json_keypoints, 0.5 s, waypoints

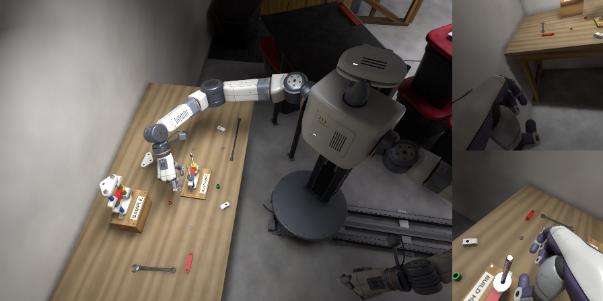R 616 -308 133, -25 24 -94, 70 71 0, 24, tips 17 20 106, 16 74 107, 7 44 74, -10 40 66, -22 39 60. L 431 338 139, -11 -33 -94, -92 39 -3, 16, tips 18 -26 107, 17 -68 108, 6 -44 74, -10 -40 66, -21 -39 59. Base. Camera 822 240 1157, -35 -43 -83, -74 67 -4
{"right": {"points": [645.7, -336.7, 245.6, 600.5, -323.2, 133.1, 631.1, -292.0, 133.1], "thumb": [16.5, 20.1, 106.3], "index": [16.4, 74.0, 107.4], "middle": [6.6, 43.6, 73.9], "ring": [-10.2, 40.0, 66.3], "little": [-21.7, 39.0, 59.6]}, "left": {"points": [443.4, 378.0, 251.2, 414.2, 345.3, 138.1, 446.9, 331.5, 139.3], "thumb": [17.6, -25.6, 106.6], "index": [17.2, -68.4, 108.1], "middle": [6.5, -43.9, 74.1], "ring": [-9.8, -40.0, 66.2], "little": [-21.1, -38.6, 59.3]}, "base": [0.0, 0.0, 0.000]}

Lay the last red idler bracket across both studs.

{"right": {"points": [690.4, -294.1, 243.4, 660.6, -255.7, 131.4, 703.6, -247.0, 131.6], "thumb": [16.7, 19.9, 106.7], "index": [16.1, 74.2, 107.9], "middle": [6.6, 43.6, 73.5], "ring": [-10.2, 40.0, 66.2], "little": [-21.5, 38.9, 59.7]}, "left": {"points": [443.3, 377.9, 251.5, 414.3, 345.1, 138.4, 446.7, 331.4, 139.5], "thumb": [17.6, -25.3, 106.6], "index": [17.8, -68.3, 107.8], "middle": [6.5, -43.8, 73.5], "ring": [-9.9, -40.0, 66.3], "little": [-20.8, -38.6, 59.3]}, "base": [-0.1, 0.1, 0.000]}
